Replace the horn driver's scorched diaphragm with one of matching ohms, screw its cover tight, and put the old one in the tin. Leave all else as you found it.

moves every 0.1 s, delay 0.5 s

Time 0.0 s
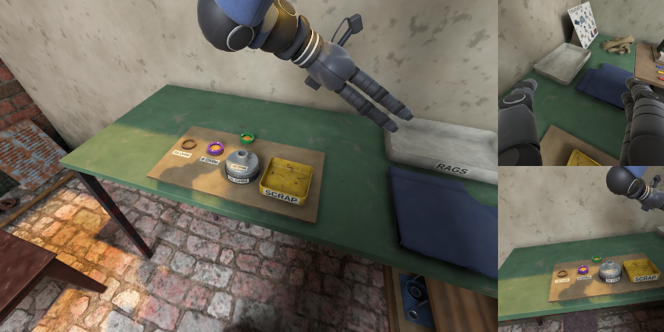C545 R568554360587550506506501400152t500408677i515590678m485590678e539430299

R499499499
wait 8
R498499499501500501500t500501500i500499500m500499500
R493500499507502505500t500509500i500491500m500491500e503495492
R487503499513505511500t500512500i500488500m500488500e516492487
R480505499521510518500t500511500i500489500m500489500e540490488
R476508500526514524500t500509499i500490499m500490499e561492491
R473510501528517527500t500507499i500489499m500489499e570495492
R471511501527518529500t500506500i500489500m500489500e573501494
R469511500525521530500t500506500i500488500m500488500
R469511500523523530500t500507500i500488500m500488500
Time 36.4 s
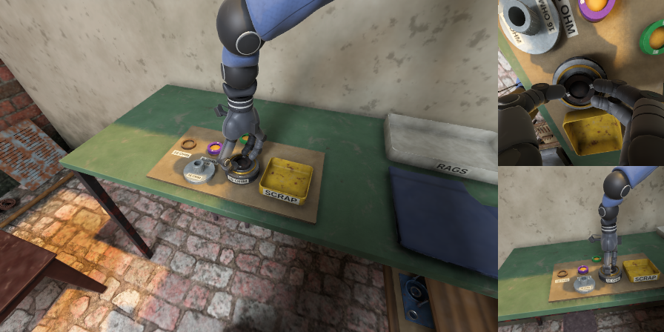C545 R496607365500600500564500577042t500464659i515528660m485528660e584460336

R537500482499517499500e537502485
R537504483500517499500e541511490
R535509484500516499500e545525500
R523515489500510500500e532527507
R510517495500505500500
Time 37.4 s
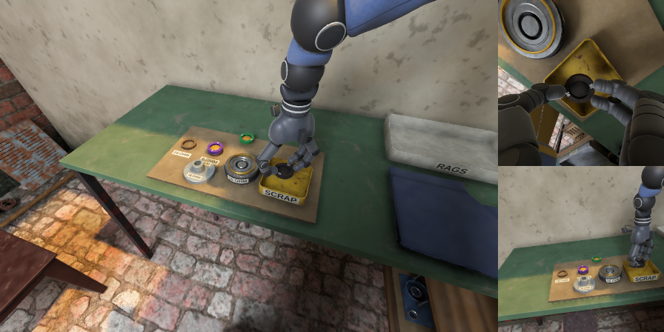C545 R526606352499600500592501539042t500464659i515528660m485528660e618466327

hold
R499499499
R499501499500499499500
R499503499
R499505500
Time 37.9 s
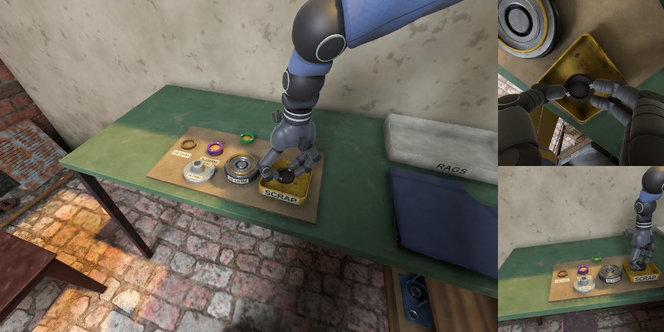C545 R526608352499600500592500539042t500464659i515528660m485528660e618467328

R500505499
R500504499500499500500
R500504499
R499504499
R499504499
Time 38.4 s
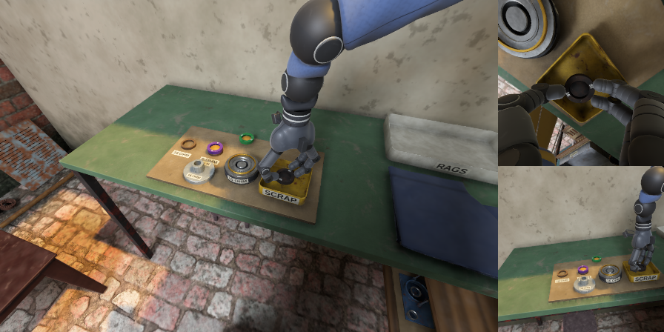C545 R526610352500600500592500539042t500464659i515528660m485528660e617467329

R499504499
R499504499
R499505499
R499504499
R499504499
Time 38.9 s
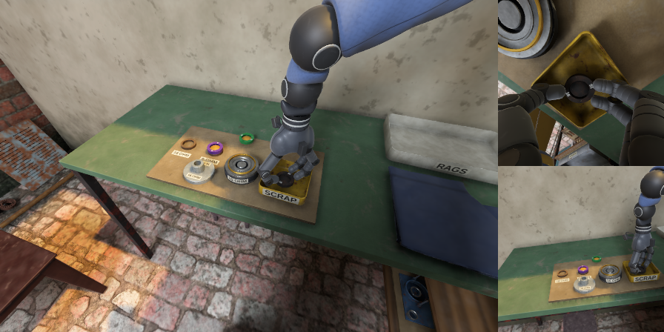C545 R526613352500600500592500540042t500464659i515528660m485528660e617469330

R499502499
R499498499t500505499i500495498m500495498
hold
hold
hold
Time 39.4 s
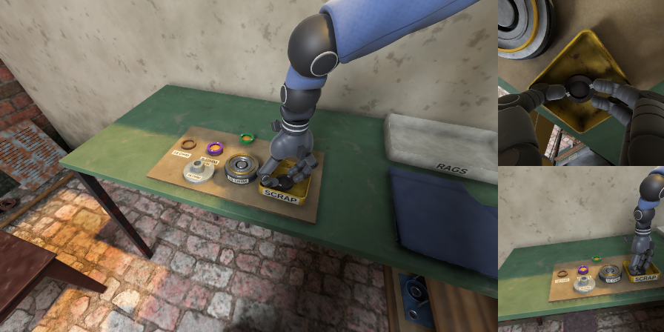C545 R526615352500600500592500540042t500464659i515528660m485528660e616471332

hold
hold
Rt500503499i500497499m500498499
R499498499t500501500i500499500m500499500
R499497499t500499502i500501500m500501500
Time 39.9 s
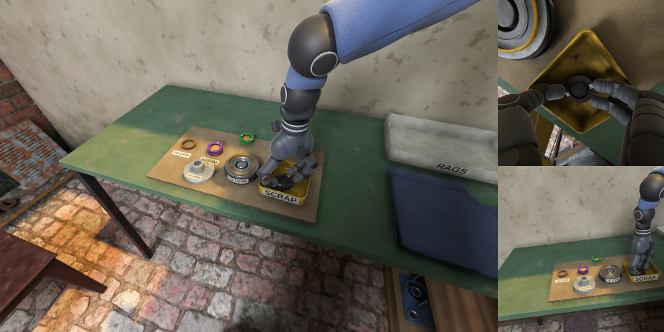C545 R526615352500600500592500540042t500463660i515528660m485527660e616471332

R499495499t500498503i500503500m500503500
R500487499t500495507i500505500m500505500
R499477501501500500500t500498504i500508504m500509504
R493468511505502502500t500501499
R486466521510504504500i500505503m500505503e504485483
R481473530513505505500
R479483535515506505500
R477490540514507505500
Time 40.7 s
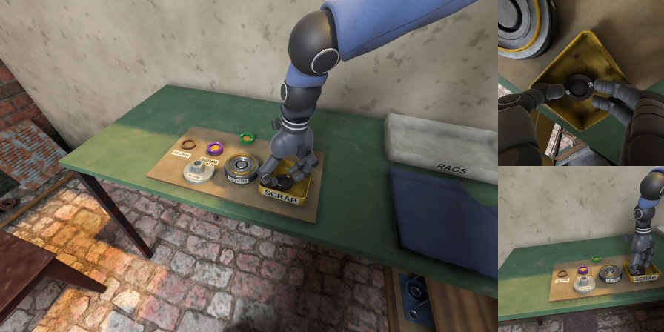C545 R527611352500600500592500540049t500460665i515531660m485530660e618468329

R475493544511507505500e486504512
R473497546505507503500e479506518
R473501547498507501500e472509524
R474505546491507499500e465513529
R475508544487507498500e458515532
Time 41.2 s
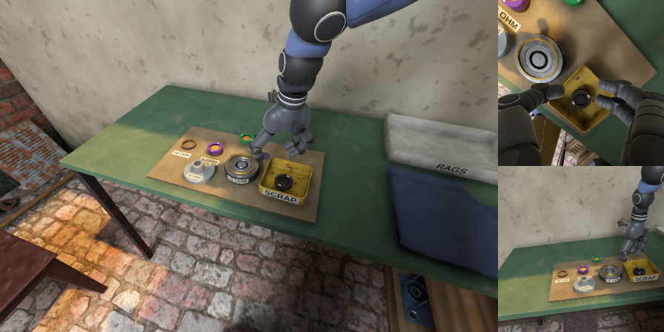C545 R519599367494598520595499533052t500462662i515537664m485536664e616464326

R476512541485506496500
R478514537486506496500
R485518524490504497500
R494519511
R499512502
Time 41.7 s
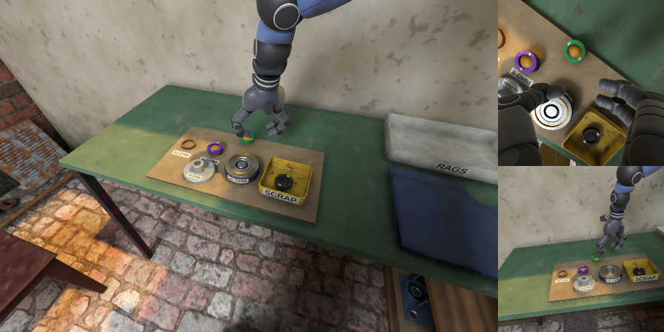C545 R506599391494598518598502520052t500462662i515537664m485536664e598468339

R499503499501500500500
hold
hold
R499506500
R500513500
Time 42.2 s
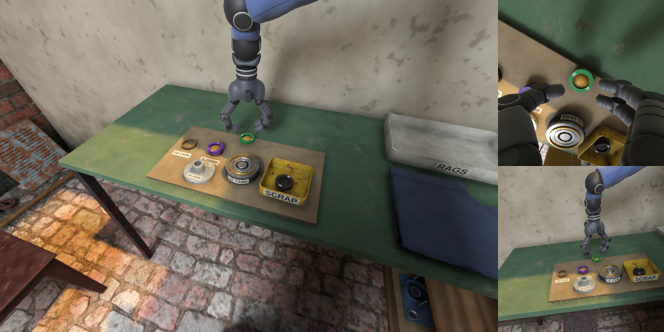C545 R499608404500600499599500513052t500462662i515537664m485536664e584476349

R500514499
R499510499
R499508499
R499507498
R499504498
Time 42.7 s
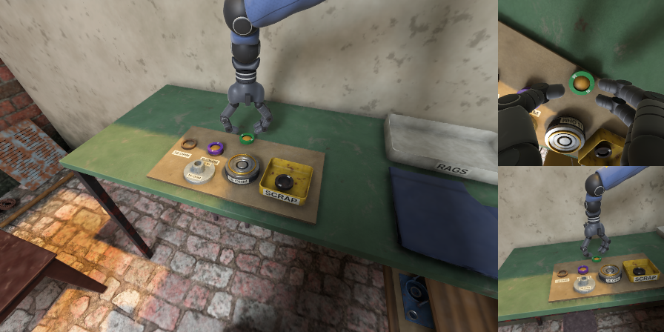C545 R499610404500600500599500513052t500462662i515537664m485536664e583478350

hold
hold
hold
hold
hold
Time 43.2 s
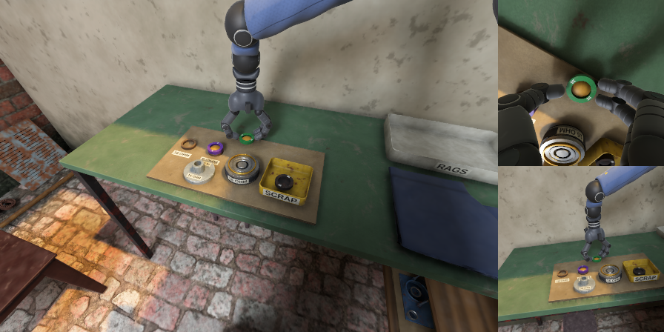C545 R499616404500600500599500513052t500462662i515537664m485536664e583481352

hold
R500498499
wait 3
Rt500506496i500495496m500496496
R499500499
Rt500505497m500496497
Rt500501499i500497499m500497499
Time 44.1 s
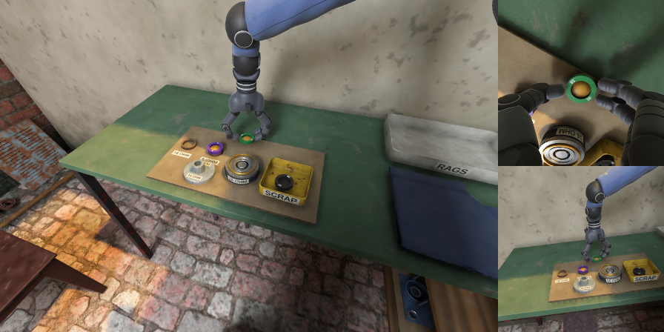C545 R499616404500600500599500513052t500462662i515537664m485536664e583481352

Ri500495500m500495500
Ri500495500m500495500
Rt500503500i500500499m500500499
Rt500506499i500500499m500500499
Rt500508498i500499499m500498499
Rt500508498i500496499m500496499
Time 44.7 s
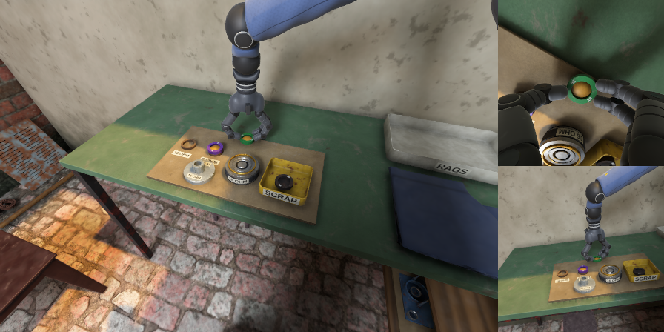C545 R499616404500600500599500513042t500467658i515531660m485531660e583481352

Ri500495498m500495498
Rm500494498
Ri500494498
hold
hold
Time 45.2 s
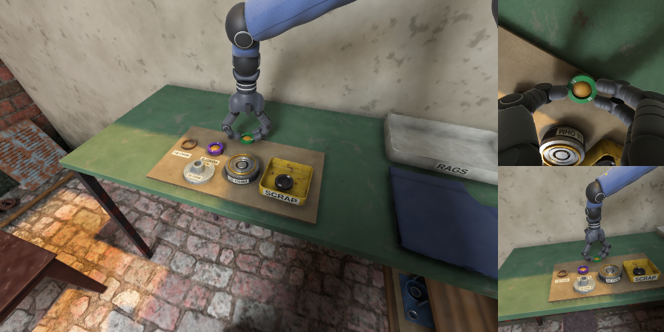C545 R499616404500600500599500513042t500468659i515532661m485532661e583481352

R499490499
R499480498
R498467492500498500500e501481487
R497462484500496500500
R496468469500491500500
R496482456500487500500
R496493448500485500500
R495497447499485500500e506489489
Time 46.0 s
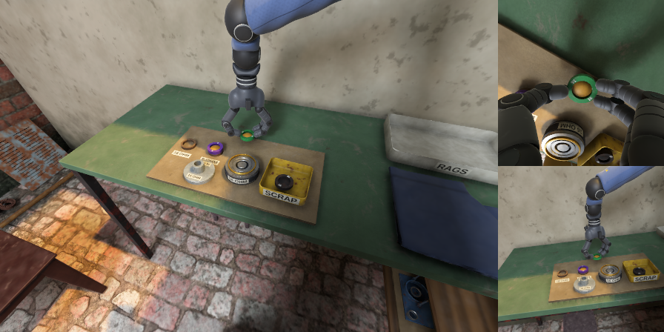C545 R499609402500600500599500514041t500468660i515532660m485532661e584476349

R494500447499485499500e503490491
R494502451499486499500e502493494
R496507463499490500500e502499499
R498511478499494500500
R499508490499497500500
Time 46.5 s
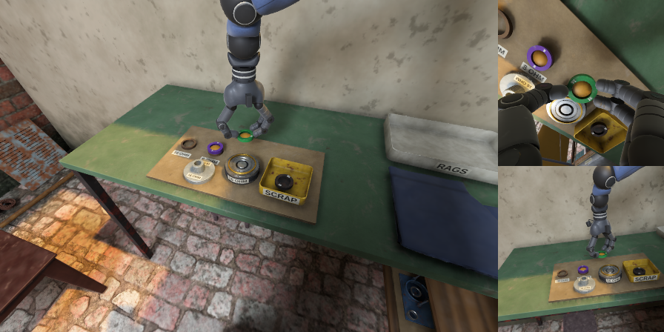C545 R497600381500600501594500535041t500468660i515532660m485532661e589467341

hold
R499499499
hold
hold
R498501498
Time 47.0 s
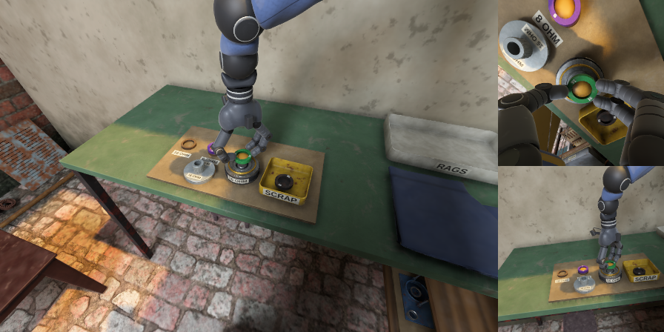C545 R495604365500600500587500550041t500468660i515532660m485532661e588465339

R498503498
R498504498
R498504498
R498504498
R499504498
R499504499
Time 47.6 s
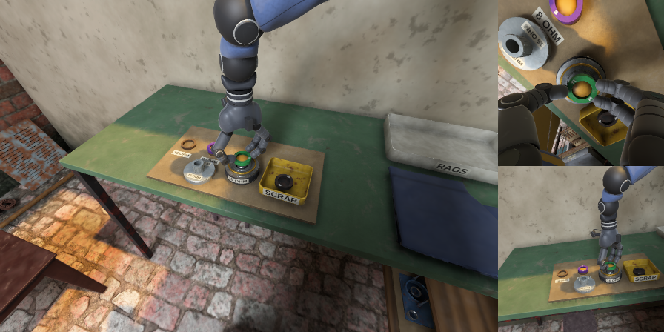C545 R495605365500600500587500550041t500468660i515532660m485532661e588466340

R499505499
R499504499
R499503499
R499502499
R499499499
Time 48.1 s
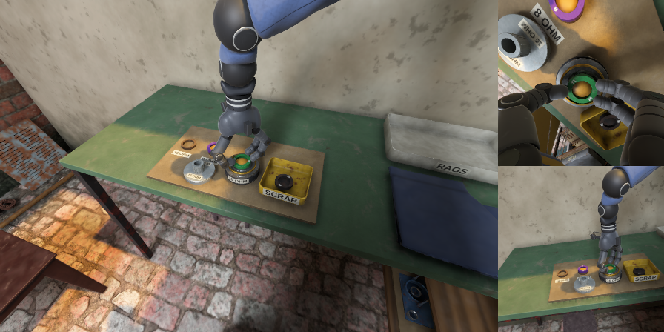C545 R495608364500600500587500550041t500468660i515532660m485532661e588467342

hold
hold
hold
hold
hold
R499498499t500505498i500496499m500496499
